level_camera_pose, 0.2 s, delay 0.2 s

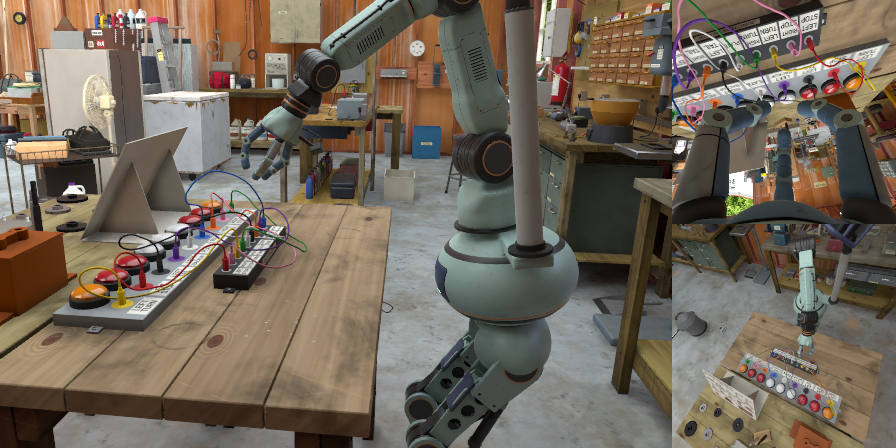R -170 227 1236, -53 85 0, -64 -40 -66, 36, tips 0 -26 147, 22 13 147, -23 13 146. Base. Camera 464, 0 27 96, 100 -1 0
R458557559447585500436460434036t500500500i500500500m500500500 B500500500

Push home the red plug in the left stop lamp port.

R476554575443582506447469422036m500501500
